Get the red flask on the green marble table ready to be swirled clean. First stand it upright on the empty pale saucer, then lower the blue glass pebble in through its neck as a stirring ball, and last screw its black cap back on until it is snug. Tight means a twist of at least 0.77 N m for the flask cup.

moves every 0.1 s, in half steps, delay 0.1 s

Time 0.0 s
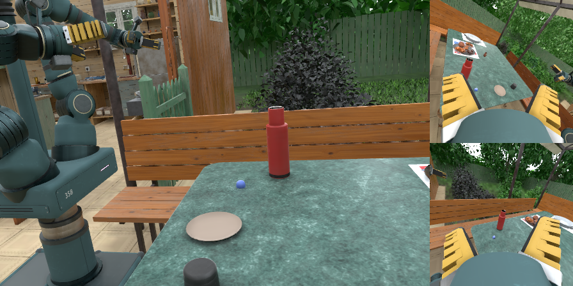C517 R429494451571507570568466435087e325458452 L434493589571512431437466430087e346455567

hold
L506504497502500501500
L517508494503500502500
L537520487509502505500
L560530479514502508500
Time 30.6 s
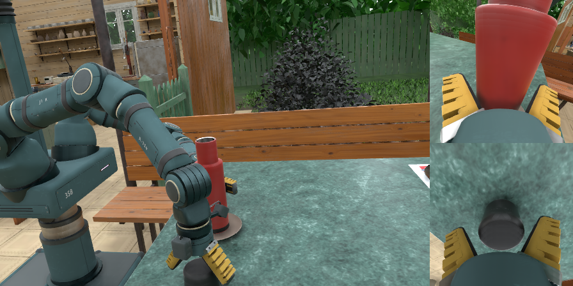C517 R478613396500600500586500449087e428519447 L486598458516504401401500484087e442587583

hold
R500500500
R500500500500500500460 L499500502500500500460
R500500500500500500460 L500500500500500500460
R500500500500500500460 L500500500500500500460
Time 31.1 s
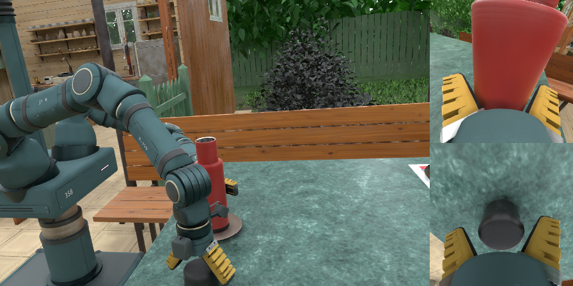C517 R478613396500600500586500449087e428519447 L486598456516504401401500484087e443587581

hold
R500500500500500500460 L500500500500500500460
R500500500500500500460 L500500500500500500460
R500500500500500500490 L500500500501500498490
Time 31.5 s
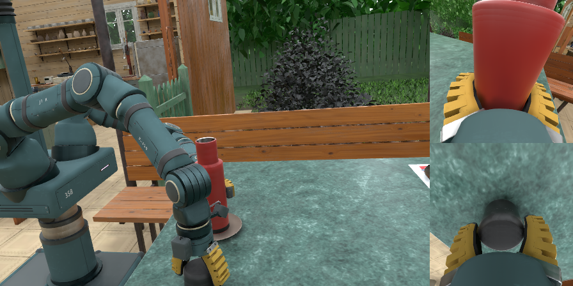C517 R478613396500600500586500449066e428519447 L486598456516504401401500484069e443587581

R500500500500500500490 L500500500501500498490
R500500500500500500490 L500500500500500500490
hold
hold
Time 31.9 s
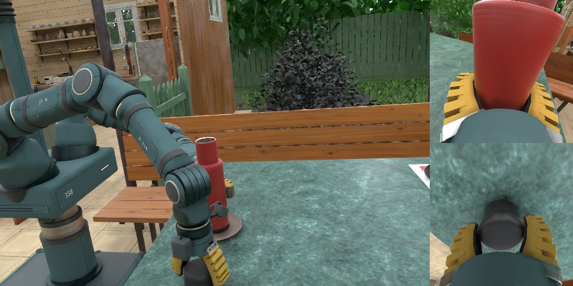C517 R478613396500600500586500449066e428519447 L486598456516504401401500484069e443587581

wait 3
R500484500
R500466500
R502444504500496500500
R503428511500492500500
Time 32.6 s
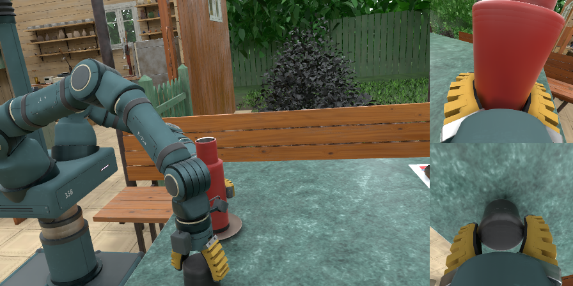C517 R478606396500600500586500449066e427515448 L486598456516504401401500484069e443587581

R507412525502482501500
R509400537502472501500e481438533
R513394546500464500500
R514392549500462500500
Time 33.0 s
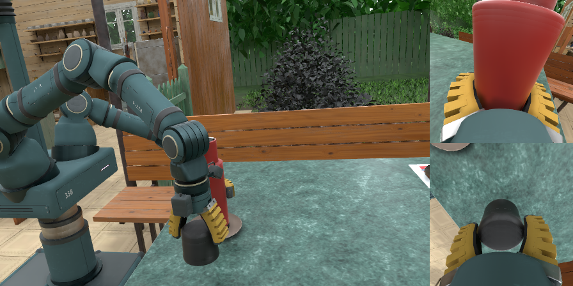C517 R480590401500600500593500462066e424506451 L486598456516504401401500484069e443587581

R514392549500462500500
R514392549502462501500
R513398554501462503500
R516400557499462502500
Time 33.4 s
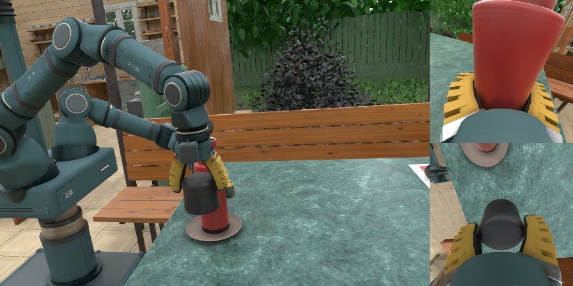C517 R483565413500600500600500492066e417491459 L486598456516504401401500484069e443587581

R516406564500460500500
R518412570500458500500
R521428576502460501500
R525438586502460501500
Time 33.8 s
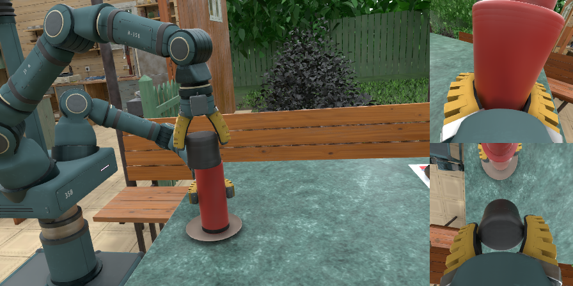C517 R487547427500600500598500521066e412484464 L486598456516504401401500484069e443587581

R524458587500464500500e497490537
R523472585500466500500e501494539
R518488565500476500500
R510496543502486501500
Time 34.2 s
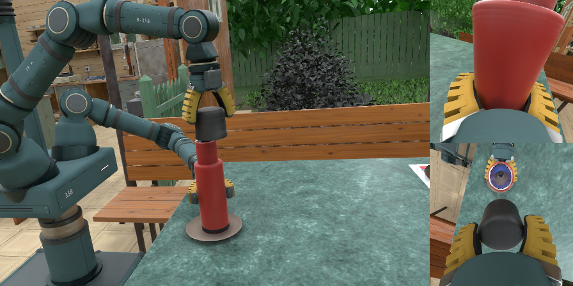C517 R491541444500600500591500542066e412482471 L486598456516504401401500484069e443587581

R505500519502494501500
R502500508
hold
hold
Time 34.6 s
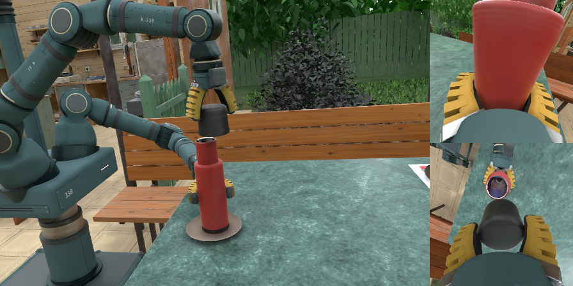C517 R492541446499600501589500545066e412483472 L486598456516504401401500484069e443587581

R494500510
R489502524498500499500
R481504538
R477506544
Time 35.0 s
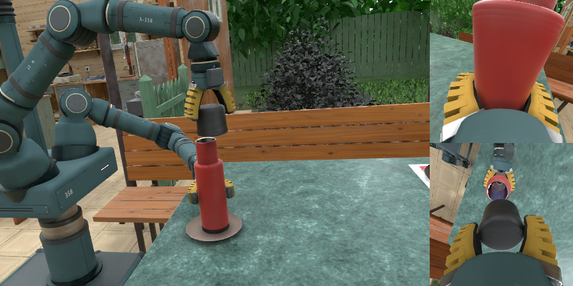C517 R490541450500600500589500545066e410480475 L486598456516504401401500484069e443587581

R476508546
R480512539
R486516524500498500500
R494518510
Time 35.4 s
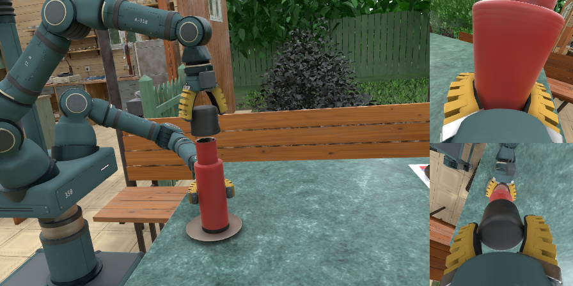C517 R486544458500600500589500545066e406476479 L486598456516504401401500484069e443587581

R499512502
hold
R500500500
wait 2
R500504500
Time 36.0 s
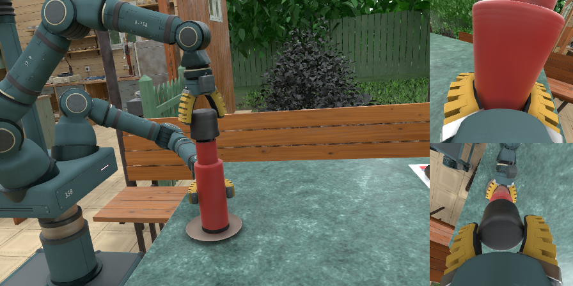C517 R486545459500600500589500546066e406476479 L486598456516504401401500484069e443587581

R499510502
R499512502
R500512500
R500510500
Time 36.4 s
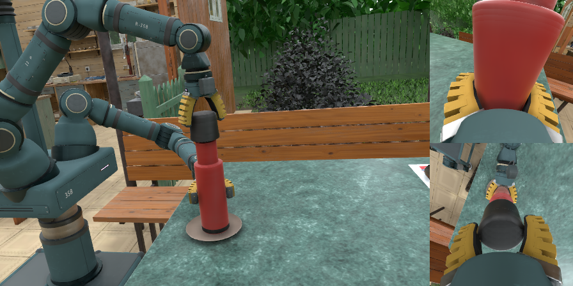C517 R485547459500600500589500546066e407477480 L486598456516504401401500484069e443587581

R500512500
R500512500
R500512500
R500512500
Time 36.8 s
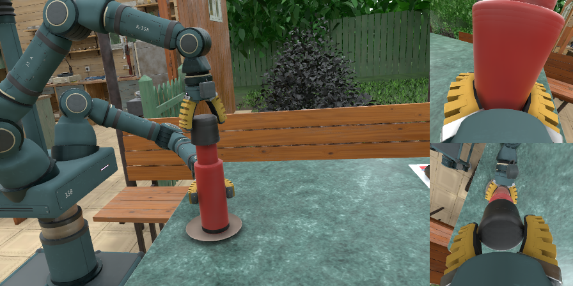C517 R485549459500600500589500546066e407477480 L486598456516504401401500484069e443587581

R500510500
R500512500
R500512500
R500512500
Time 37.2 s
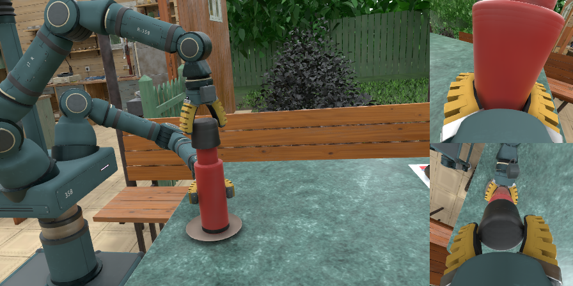C517 R485552459500600500589500546066e408478480 L486598456516504401401500484069e443587581

R500510500
R500510500
R500510500
R500512500
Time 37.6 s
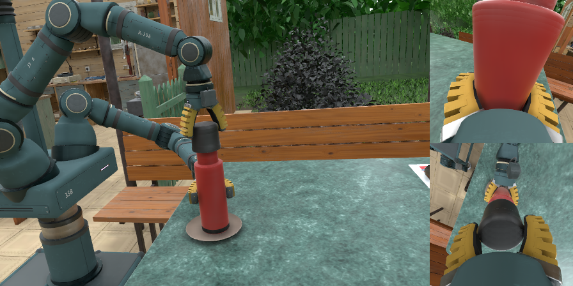C517 R485555459500600500589500546066e408478480 L486598456516504401401500484069e443587581

R500512500
R500512500
R500510500
R500510500
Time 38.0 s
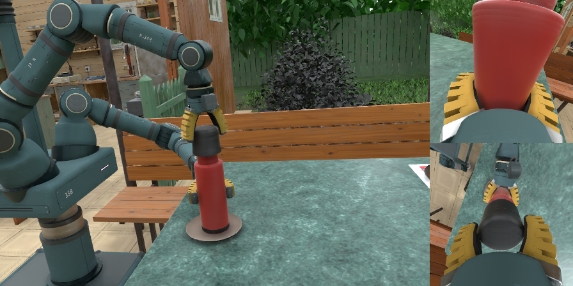C517 R486557459500600500589500546066e409479480 L486598456516504401401500484069e443587581

R500510500
R500512500
R500512500
R500512500
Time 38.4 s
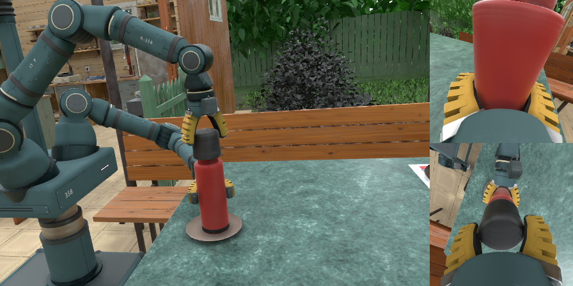C517 R486559459500600500589500546066e410480480 L486598456516504401401500484069e443587581

R500512500
R500512500
R500510500
R500510500
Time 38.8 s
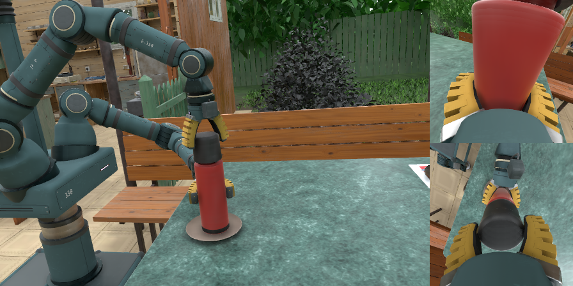C517 R486561459500600500589500546066e410480480 L486598456516505401401500484069e443587581

hold
hold
R500508500500520500500
R500508500500542500500
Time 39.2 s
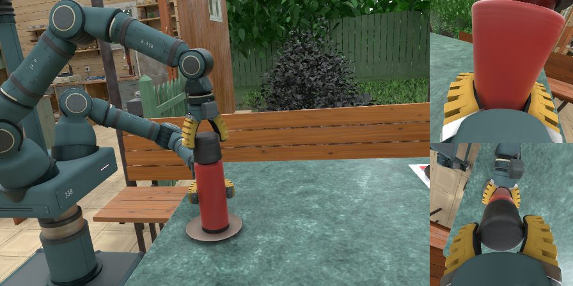C517 R485561459500600500589500545066e410480480 L486598456516505401401500484069e443587581

R502508501500570500500e507512532
R502508501500588500500
R502506501500596500500
R502506501500598500500 L500500500
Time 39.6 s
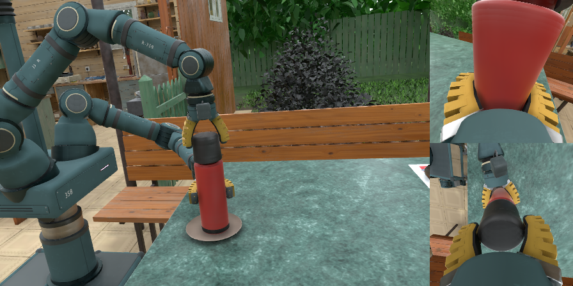C517 R486561458500600500600500497066e412482486 L486598456516505401401500484069e443587581

R502506501499598502500
R502506501499598502500
R500506500500600500500
R501504498500600500500
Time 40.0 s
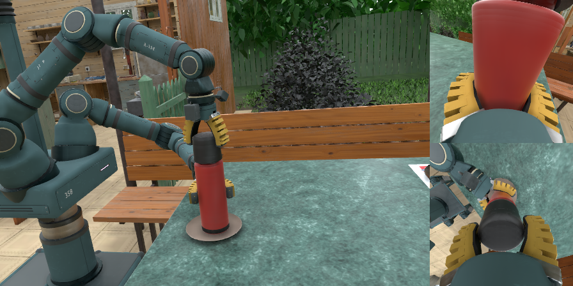C517 R486561458500600500581500442066e413485491 L486598456516504401401500484069e443587581

R500504500499600502500e512526536
R500504500499598502500
R500504500500580500500
R501502498500560500500
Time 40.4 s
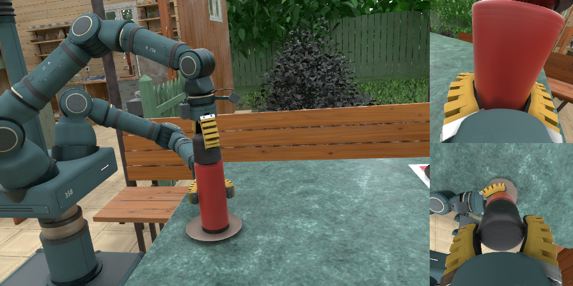C517 R486561458500600500518500402066e415490498 L486598456516505401401500484069e443587581

R501502498500532500500
hold
hold
R500500500500500500500
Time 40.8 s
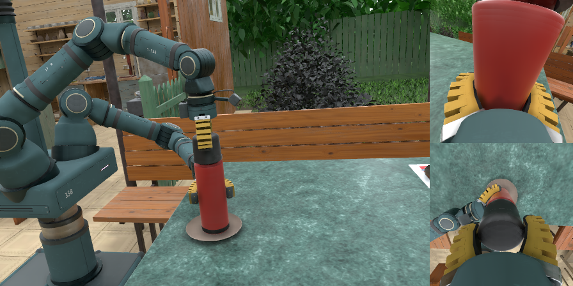C517 R486561458500600500499500400066e415490499 L486598456516505401401500484069e443587581

hold
hold
hold
R500500500500500500517
hold
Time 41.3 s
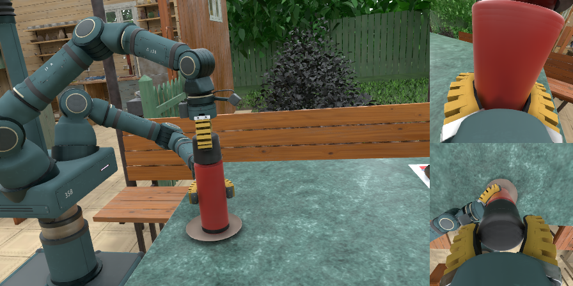C517 R486561458500600500499500400066e415490499 L486598456516505401401500484069e443587581

hold
hold
hold
R500502500500484500500
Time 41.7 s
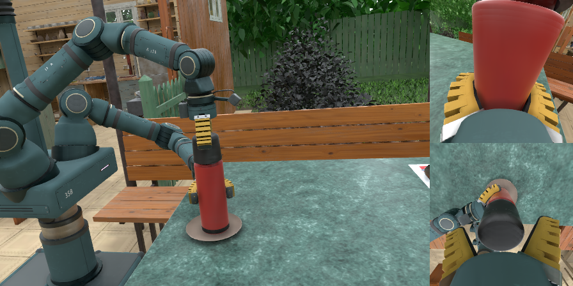C517 R486561458500600499499499400087e415490499 L486598456516504401401500484069e443587581

R502502501500462500500
R502502501500432500500
R502500501500406500500
R499500502500394500500
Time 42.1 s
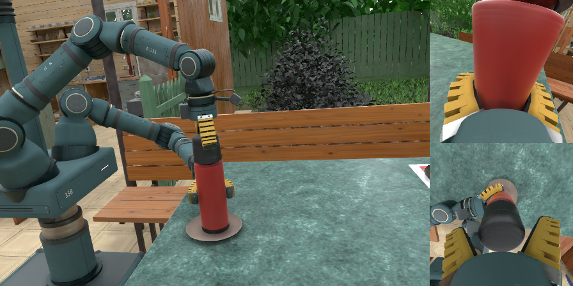C517 R486562458500600499532499405087e414488495 L486598456516504401401500484069e443587581

R499500502500388500500
R497500501500390500500
R497500501500390500500e493484468
R497500501500390500500
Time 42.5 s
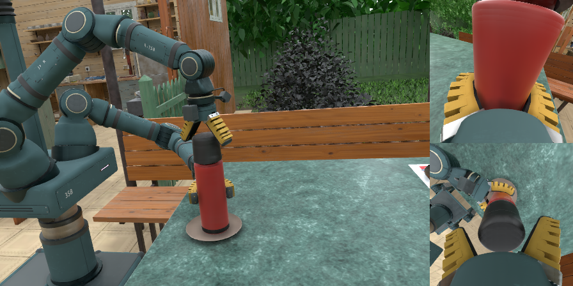C517 R486562459500600499585499448087e412484490 L486598456516504401401500484069e443587581

R499500502500390500500
R498498499500390500500
R498500499500390500500
R498500499500390500500
